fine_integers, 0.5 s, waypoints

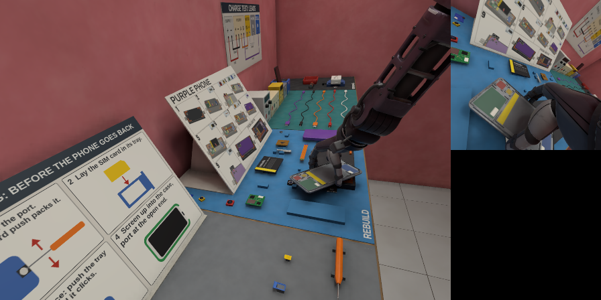R -34 -625 846, 1 -1 -100, 9 -100 1, 74, tips 13 -4 104, 20 82 105, 5 82 105, -8 35 47, -18 35 43. Base. Camera 309 -186 1201, -19 -87 -45, -95 27 -12
-3417,-62523,84639,31264,1471,126,7350,1265,-394,10447,1975,8196,10509,526,8236,10497,-825,3497,4729,-1827,3480,4270,0,0,0

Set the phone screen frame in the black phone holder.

-10203,-68389,84017,29208,11217,74,5856,1295,1052,10590,1993,7445,10609,518,7572,10504,-831,3509,4706,-1773,3407,4319,-18,-14,-2
